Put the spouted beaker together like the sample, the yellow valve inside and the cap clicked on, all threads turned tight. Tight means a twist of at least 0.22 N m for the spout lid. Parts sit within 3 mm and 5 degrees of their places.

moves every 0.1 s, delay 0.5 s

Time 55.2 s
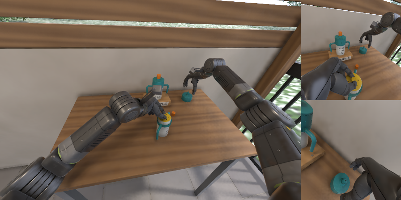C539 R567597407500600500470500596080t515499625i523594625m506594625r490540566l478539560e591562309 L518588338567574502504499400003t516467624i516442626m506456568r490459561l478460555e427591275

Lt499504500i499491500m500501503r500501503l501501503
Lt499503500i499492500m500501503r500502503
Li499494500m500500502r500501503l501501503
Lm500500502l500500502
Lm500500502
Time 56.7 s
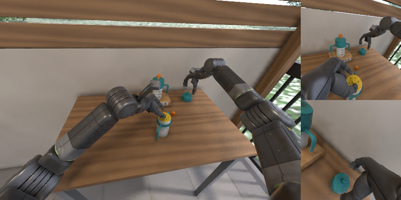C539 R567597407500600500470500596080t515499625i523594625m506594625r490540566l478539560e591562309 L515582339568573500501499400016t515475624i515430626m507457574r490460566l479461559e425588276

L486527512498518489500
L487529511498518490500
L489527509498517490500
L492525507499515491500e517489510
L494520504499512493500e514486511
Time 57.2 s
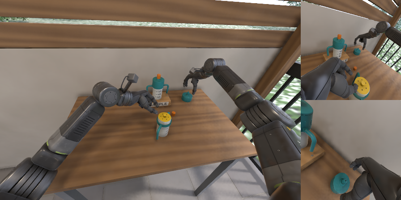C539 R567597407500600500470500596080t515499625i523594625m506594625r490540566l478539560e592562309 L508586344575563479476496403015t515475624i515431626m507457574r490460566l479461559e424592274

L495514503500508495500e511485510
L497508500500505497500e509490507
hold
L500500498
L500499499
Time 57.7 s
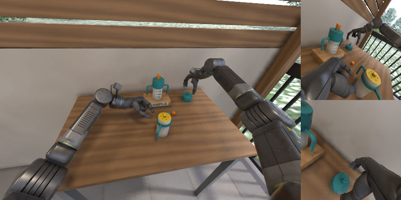C539 R567597407500600500470500596080t515499625i523594625m506594625r490540566l478539560e592562309 L503599349575549456450498413015t515475624i515431626m507457574r490460566l479461559e431590276

hold
hold
hold
Lt499504501i500495501m499500504
Lt499515502i501485502m499495522
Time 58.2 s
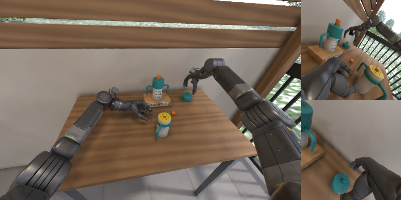C539 R567597407500600500470500596080t515499625i523594625m506594625r490540566l478539560e592562309 L502602349574546451445500417015t515475624i515431626m507457574r490460566l479461559e433588278

Lt500527501i504472501m498473543
Lt500531498i505474499m497449544
Lt500523496i506479496m499445526
Lt500512497i505490497m503467507
Lm503483500
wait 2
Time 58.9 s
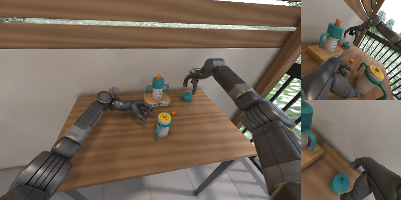C539 R567597407500600500470500596080t515499625i523594625m506594625r490540566l478539560e592562309 L502602349574546451445500417067t515500626i518404627m503432618r490460566l479461559e433588278

hold
R499503498t500499500i500501500m500501500 L500499498t500493502i501500500m500502500
R499508498 L501499497t500487502i501506500m500508500
R500516498 L503500496t500485501i501509500m500511500e498499501
R500521499 L505500495i500508499m500511500e496498500
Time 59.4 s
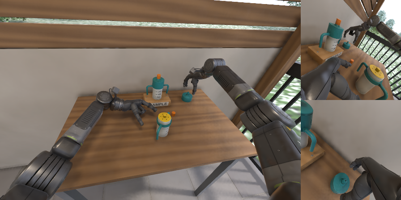C539 R567597407500600500470500596080t515499625i523594625m506594625r490540566l478539560e592562309 L502602349574546451445500417096t515512623i523398626m506394626r490460566l479461559e433588278

R499524499 L507500494t500501500i500497500m500501500e496499500
R499523499 L508499493t500495500i500502500m500505500r500500498l500500499e498501499
R499519498 L508501493t500498500r500499500l500501500e499501499
R499513498 L508501493t500498499i500501499r500500501e499501499
R499507498 L508501493i500502500m500502500r500500501e500502499
R499504498 L508501492499500499500t500497500i499500500m500502500l501500500e501503499
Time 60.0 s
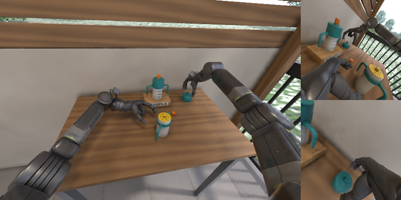C539 R567604407500600500471500596082t515498624i523595625m506595625r490540566l478539560e592565309 L503603348574546451445500417074t515497625i524408626m506406625r490460566l479461559e431588277

L509500492t500501500i500503500m500501500e502504499
L509501492t500501500
L510501492
L511502491
L513502490
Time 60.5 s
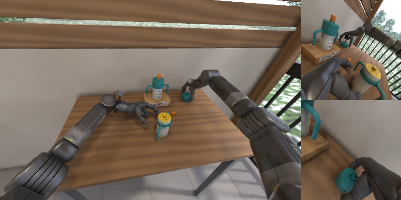C539 R567612407500600500470500596082t515498624i523595625m506595625r490540566l478539560e592568308 L507603346574546451445500417071t515496624i524409626m506410625r490460566l478461559e430589277

L513502490
L513501490
L511501491
L508501493
L505500495
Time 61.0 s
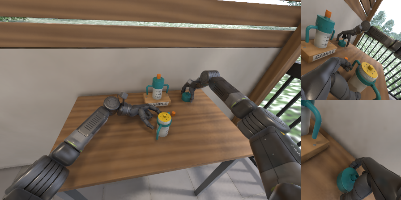C539 R567613407500600500470500596082t515498624i523595625m506595625r490540566l478539560e592568308 L513605342574545451445500417070t515496624i524411626m506411625r490460566l479461559e430592275

hold
hold
hold
Rt500502500i500496500m500497500 Lt500496500i500502500m500503500
Rt500508500i500491500m500492500 Lt500491500i500507500m500508500
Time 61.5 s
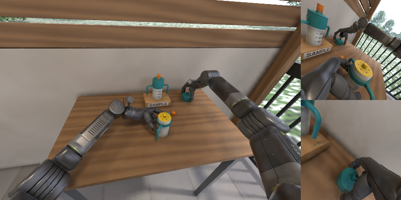C539 R567612407500600500471500596082t515498624i523595625m506595625r490540566l478539560e592568308 L518606339574545451445500417070t515496624i524411626m506411625r490460566l479461559e431594274

Rt500511500i500488500m500488500 Lt500487500i500511500m500512500
Rt500510500i500495500m500495500 Lt500488500i500511500m500512500
Rt500504500i500496500m500495500 Lt500502500i500512500m500501500
Rt500505500i500496500 Lt500494500i500502500m500503499
Rt501517499i499489500m500491499r500500497l501501498 Lt501480498i499505499m500508498r500500497l500499498
Rt502530496i499485499m500486497 Lt502466494i498509498m500513497l500500497
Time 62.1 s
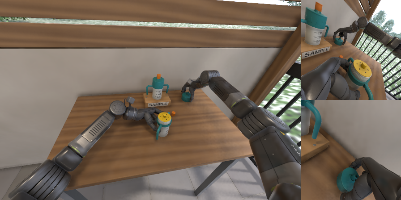C539 R567613407500600500470500596067t515505625i523586625m506588625r490540566l478539560e592568308 L518606339574545451445500417056t515488624i524418626m506418626r490460566l479461559e431594274

R500497499t502532495i499484499m500486497r500500497l501501497 Lt502467493i498513498m500515496r500500497
R499492498t502533494i499482498m500484496r500500497 Lt502466492i499516497m500517495r500500497l501500498
R498486497500499500500t502531495i499483498m500485497r500500497l500500498 Li499517497m499518495r500500497l501499498
R495476493501497500500t501527496i499484498m500486497r500500497l500500498 Lr500500497l501499498
R492469487501494500500t501524497i499486499m500488498r500500497l500500498 Li498516497r500500497l500500498
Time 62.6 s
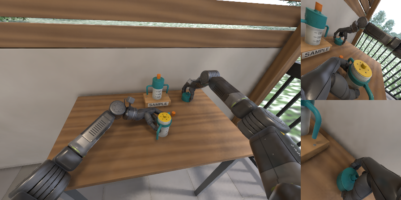C539 R567613407500600500470500596061t515508624i523584625m506584625r490540564l479540558e592568308 L518606339574545451445500417052t515487625i524421626m506420626r490460564l479461558e431594274

R486464478502490500500t501521498i499488499m499490498l500501498
R481463469502486499500t501519498i499490499m499491498r500501497l500501498 Lr500499497l500500498
R476467462502483499500t501517499m500492499l500501498
R472471458502481499500l500501498
R470476455502481500500i499491500r499501499l500501498 Lr499499499l500499499
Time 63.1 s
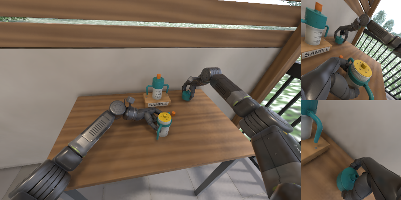C539 R566605405500600501467499594060t515508625i524584625m507584625r490540560l479540555e594566307 L518606338574545451445500417051t515487625i524421626m506420625r490460560l479460554e431594274

R469478454502481500500t502522498i499489499m500491498e517495487
R469480453502480500500t502524497m500490498r500501499e515494488
R468480452502480500500t502524497i498488499r500501499 Lr500498499l500499499
R468481452502480500500
R468481452502480500500t502523497
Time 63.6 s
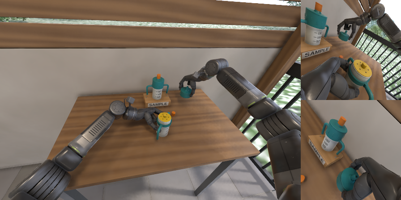C539 R555591389501600505443496582061t515507625i524583625m507583625r490541557l478542551e604564301 L518606339574545451445500417051t515487625i524421626m506420625r490459557l479460552e431594274

R468483452502480499500t502522498i499488499
R469483452502480499500
R468486452502480500500t501521498i499489499m500491498
R468489452502480500500
R471494456502483500500m500491499
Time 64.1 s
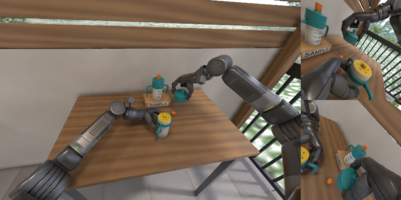C539 R540582367499600509420494560061t515508624i523584625m507583625r490543556l478542551e610562296 L518606339574545451445500417051t515487625i523421626m506420625r490457556l478458551e431594274

R475497462502485500500t501520498
R482499472501489500500
R487500481500489499500e496499504
R493500490501475497500
R497499496502458494500
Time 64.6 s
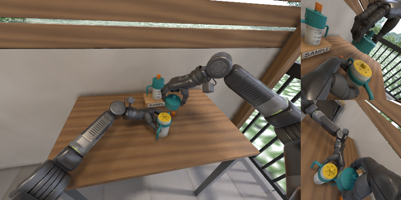C539 R525577345497599513405493531061t516508624i524584625m507583625r490543556l478542551e610562296 L518606339574545451445500417051t515487625i523421626m506420625r490457556l478458551e431594274

R499498499502446493500
R499499499502444493500
R499499499503443493500
R499499498503443492500e459488525
R499498498503443492500e464471521
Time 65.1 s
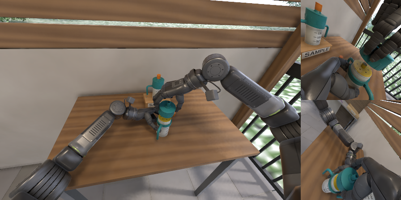C539 R520577337496599514400496496061t516508624i524584625m507583625r490543556l478542551e606562300 L518606339574545451445500417051t515487625i523421626m505420625r490457556l478458551e431594275

R499498499503443491500e467458517
R500498500503446492500e472455511
R500498499503449493500e473450507
R500498499503449493500e476443500
R500499499503447493500e473439496 Le502500500
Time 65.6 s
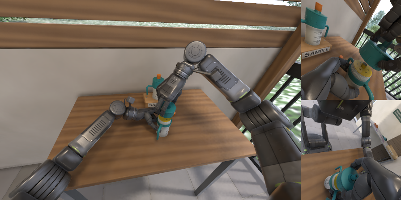C539 R520577337495599513445508417061t516508624i524584625m507583625r490543556l478542551e588559312 L518606339574545451445500417051t515487625i523421626m506421625r490457556l478458551e431594274

R500500499502459494500e477454494
R500502498501479497500e487477497
R500505499500494499500e495493499
R500508499e498496499
R499509499e497497500 Lt501467491m501517496
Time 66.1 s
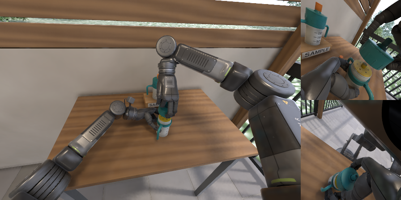C539 R520577337495599514530515406061t516508624i524584625m507583625r490543556l478542551e575533314 L518606339574545451445500417051t515487625i523421626m505421625r490457556l478458551e431594274

R499509498e499502501
R499508498
R500506499
R500502499
Rt500519498m500492498
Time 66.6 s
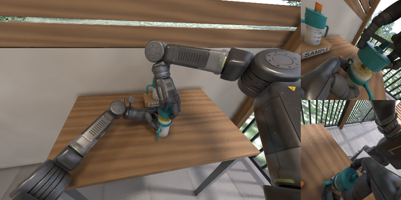C539 R520580337495599513547514413061t516508624i524584625m507583625r490543556l478542551e572526313 L519606339574545451445500417051t515487625i524421625m506421625r490457556l478458551e432594274

hold
hold
Lt503467492m499517496
R499501497
R499502495501500500500
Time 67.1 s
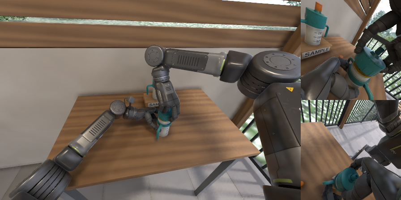C539 R520582337495599513547514413061t516508624i524584625m507583625r490543556l478542551e573527313 L519606338574545451445500417051t514487624i524421625m507420625r490457556l478458551e431594274

R499504495
R499504496
R499503499
R499501502
R498500504496500499500
R497502505489500496500
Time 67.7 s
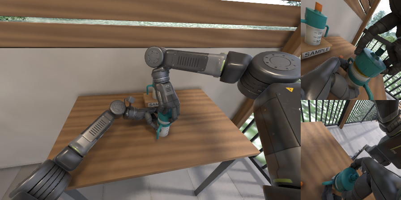C539 R520583336495599514547515413061t515507624i524583625m507583625r490543556l478542551e573528313 L519606339574545451445500417051t515487624i524421625m506420625r490457556l478458551e431594274

R497503504487500495500e476506507
R498504501491500497500e484503504
R499503499
R500504498500500500500t502520498i499490499 L500499498
R500505498
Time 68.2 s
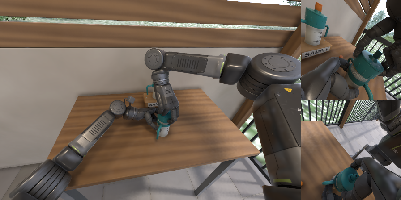C539 R520585337496599511547512413061t515507624i524583625m507583625r490543556l478542551e570530315 L519606339574545451445500417051t515487624i524421625m506420625r490457556l478458551e431594274

R500505499
R499504499
hold
R499498499t501519499
hold
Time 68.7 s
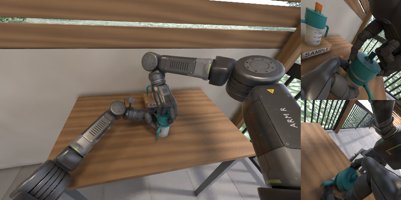C539 R519588338500600500548500412061t515508624i524584625m507584625r490543556l478542551e566532316 L519606339574545451445500417051t515487624i524421625m506420625r490457556l478458551e432594274

hold
Rm500492499
R500499498
hold
Rt501523498i499488500m500490499
R499500499
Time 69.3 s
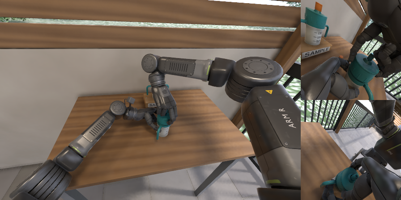C539 R519589338500600500548500412061t516508624i524584625m507584625r490543556l478542551e566532316 L519606339574545451445500417051t515487624i524421625m506420625r490457556l478458551e432594274

R499501499500510500500i499488499
R499501499500530500500t501524497
R500501499501549500500e524503496
R500501499500559500500
R500500499500561500500t501522497e540499488
R500500499500560500500
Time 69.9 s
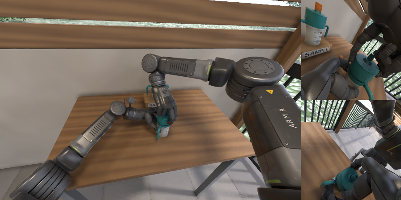C539 R519589338500600500547501412061t516508625i524584626m507584625r490543556l478542551e567532316 L519606339574545451445500417051t515487624i524421625m506420625r490457556l478458551e432594274

R500500499501560500500t502521498i499489499
R499500498501560500500e548498475
R500500499500561501500t503518499i499490500m499492499
R500500499500560500500t503517499i499491500m499493499
R500500499500559500500
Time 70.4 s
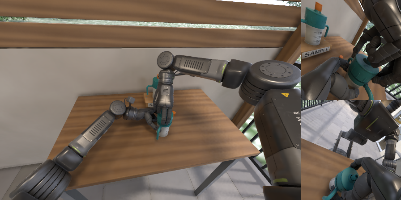C539 R519589338501600500468501405061t514508624i524583625m507584625r490543556l478542551e582533311 L519606339574545451445500417051t515487624i524421625m506420625r490457556l478458551e432594274

R499500498501554500500t503518499
R499500498501550501500t503519499i499490499m500492499
R499500498501545500500
R499500498500542500500t502520498i499489499m500491499 Lt504467492
R499500498500540500500t502522498i499488499e500484492
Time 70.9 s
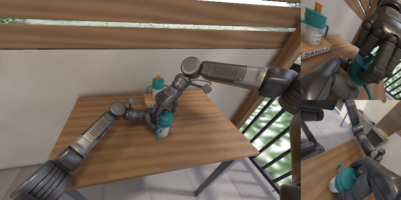C538 R519589338501600500404501473061t515508624i524584625m506584625r490543556l478542551e603532300 L518607339574545451445500417051t515487624i524421625m506420625r490457556l478458551e432594275

R499500498500540500500e499497499
R500500498500541500500e498506505
R500500498500544500500t504521498e492512513
R500500498500550500500e481507520
R499500498500556499500
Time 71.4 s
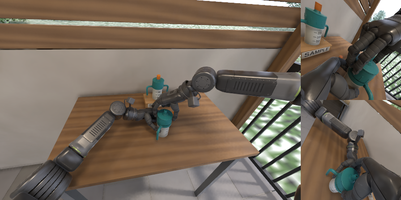C538 R519589338501600500412501548061t515508624i524584625m506584625r490543556l478542551e608526292 L518607339574545451445500417051t515487624i524421625m506420625r490457556l478458551e431595275

R498499498500560499500
R498499498500560499500t502520498i499488499
R499499498500561500500e443481524
R499499498500560500500e443480518
R499499498500560499500t502519498i499489499
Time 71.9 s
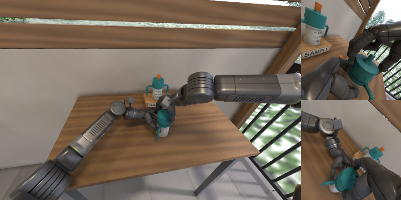C539 R519589338500600499466501594061t515508624i524584625m506584625r490543556l478542551e602527298 L518606339574545451445500417051t515487624i524421625m506421625r490457556l478458551e431594274

R499499498500560499500e450493513
R499499498499561499500t501519499e455494509
R499499499500557500500t501518499e463494505
R499498498500538500500
Rt501521498i499488499
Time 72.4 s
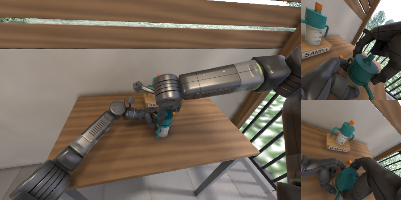C539 R519589338499600500559501581061t516508624i524584625m506584625r490543556l478542551e578518308 L518606339574545451445500417051t515487624i524421625m506421625r490457556l478458551e432594274

Rt501523497i499487499m501490498
hold
hold
R499499499500500500500t500511500i499493500m500495500
Rt500499500i499500500m499500500
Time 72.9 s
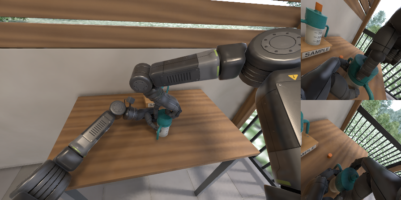C539 R520589338499600500599501511061t516508625i524584625m506584625r490543556l478542551e564517310 L519606339574545451445500417051t515487624i524421625m506421625r490457556l478458551e432594274

Ri500501500m499501500
Rt500499500i500502500m500502500
Rt500498500i500502500m500502500
Rt500497500i500502500m500502500
Rt500497500i500503500m500503500
Rm500503500r500499502l500499501
R499499499500488500500t499500500r500499504l500498504
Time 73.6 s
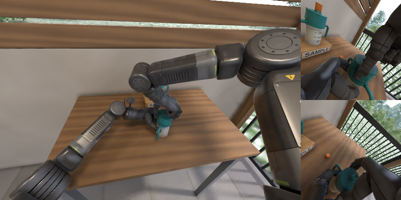C539 R520589338499600500599501511066t516506625i524587625m506586626r490543556l478542551e564517311 L519606339574545451445500417051t515487624i524421625m506421625r490457556l478458551e432594274

R499499499500468500500r500498507l501497504e515495495
R500498499500450500500r500499506l501499505
R500498498500442500500e536495489
R500498499500440500500r500500502l500500503
R499499499500440500500r500500502e549505485
R499499499500440500500r500500502l500500502 Lt502466492
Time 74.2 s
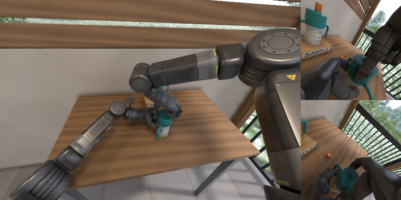C539 R519589338499600499596501527071t515503625i524590625m506590626r490541560l478540554e566516310 L519606339574545451445500417051t516487624i524421625m506421625r490457556l478458551e432594274

R499499498500441500500e556518480
R500499498500441500500r500500501
R500499498500442501500e550525476
R500499499500445501500
R499498500501450501500
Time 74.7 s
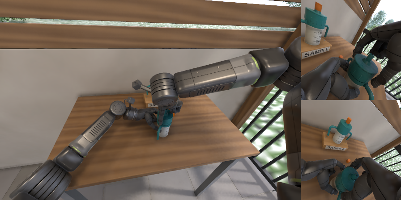C539 R519589338500600499532501595071t515504625i524590625m506590626r490540565l478539558e586517304 L519606339574545451445500417051t516487624i524421625m506421625r490457556l478458551e432594274

R499499500500454501500
R499499500500456501500
R500499500500456500500e507524502
R500498499501456500500e501529509
R500499499500452500500e493535515
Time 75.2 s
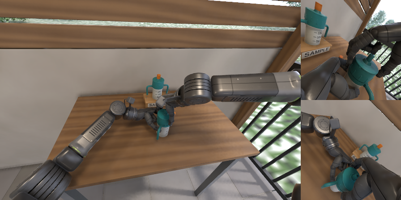C538 R519589338501600499444501583071t515504625i524590625m506590626r490540566l478540559e607528294 L518606339574545451445500417051t516487624i524421625m506421625r490457556l478458551e431594275

R500499499500448500500
R499500499500444500500
R499499498501442500500
R498498498500440501500e462504528
R499499499500440500500
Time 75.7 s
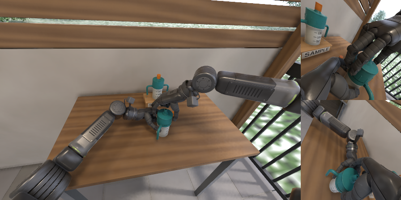C538 R519589338501600500403501523071t515504625i524590625m506590626r490540566l478540559e609540296 L518606339574545451445500417051t516487624i524421625m506421626r490457556l478458551e431594275

R499499499500440500500e451497527
R499499499500440500500e450494523 Lt501466492
R500498499501440499500
R500498499501440499500e454492515
R500499499501440499500e459479508
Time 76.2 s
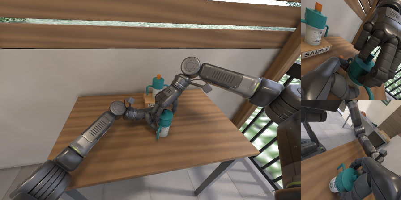C539 R519589338500600500431500428071t515504625i524590625m506590626r490540566l478540559e594544308 L518606339574545451445500417051t516487624i524421625m506421625r490457556l478458551e431594274

R500499499501442499500e463468503
R500498499501458499500e474473500
hold
R500499499500495499500
hold
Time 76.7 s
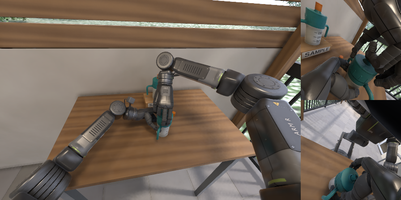C539 R519589337499600500521500402071t515504625i524590625m506590626r490540566l478540559e573541316 L519606339574545451445500417051t515487624i524421625m506421625r490457556l478458551e432594274

hold
Rt500504500i500495500m500496500
R500499499t500509500i500489500m500490500
Rt500502500i500498500m500499500
Rt500511500i499496500m500497499r500500499l501500499
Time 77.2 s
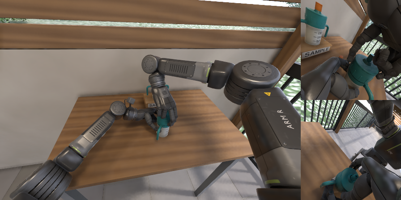C538 R519589338500600500548500412071t515504625i524590625m506590626r490540566l478540559e567534317 L519606339574545451445500417051t515487624i524421625m506421626r490457556l478458551e432594274

Rt502523498i499491500m500492498r500500497l501500497
Rt502532495i499485499m500486497
Ri499485499r500500497
Rt503533494i499481498m500484497r500500497l500500498e498495499
R499500498500508500500l500500498e499491498
R499500498501527500500r500500497l500501498
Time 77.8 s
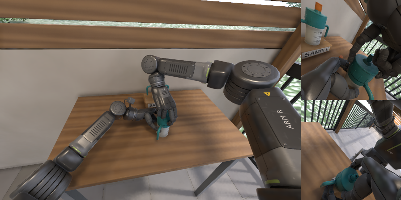C538 R519590338500600500547500412062t515508625i524585625m506585625r490540565l479540559e567534317 L519606339574545451445500417051t515487624i524421625m506421626r490457556l478458551e432594274

R500500499501546500500i498482498l501501498e521500496
R501500499500556501500r500501497l500501498
R500500499500558501500
R500500499500558501500r500501498l500501498
R500499499500558500500e546500482
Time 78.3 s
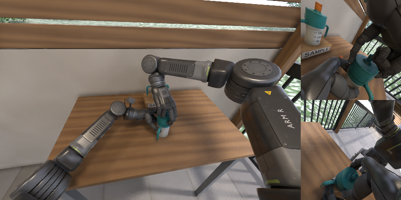C538 R519589338500600500542500409060t515509625i524584625m506584625r490540561l479540555e568532316 L519606339574545451445500417051t515487624i524421625m506421626r490457556l478458551e432594274

R500499498500558500500
R499499498500558500500t505533494r499501499e545494473
R499499498500558500500
R500499498501557500500
R499500498501556500500
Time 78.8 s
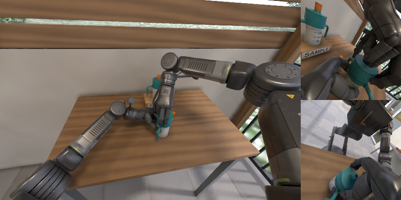C538 R519590338500600501455501411060t514509625i524584625m506584625r490541557l478541552e586534310 L519606339574545451445500417051t515487624i524421625m506421626r490457556l478458551e432594274

R499499498501553501500
R499499498501547501500
R499499498500541500500e506477484
R499499498500538500500e499479490
R499499498500537499500e498489496 Lt503466492
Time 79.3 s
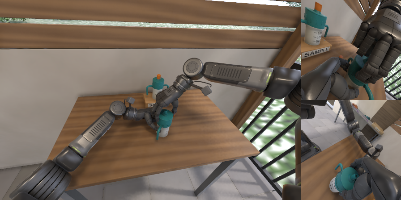C538 R519589338501600500401501484060t515509625i524584625m506584625r490542556l478542551e604531298 L518606339574545451445500417051t514487624i524421625m506421626r490457556l478458551e431594274

R499499498501538499500e499502502
R499499498501539499500e495508509
R499499498501545499500e489510516
R499499498500551499500
R499499498500556500500
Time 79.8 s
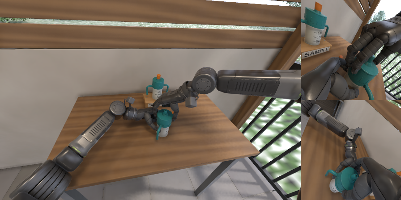C538 R519589338500600499416501554060t515509625i524584625m506584625r490542556l478542551e608523291 L518606339574545451445500417051t514487624i524421625m506421626r490457556l478458551e431594275

R498499498500557499500
R498499498500557499500e446479524
R499499498500557499500
R499498498500548499500
R499498498500536499500
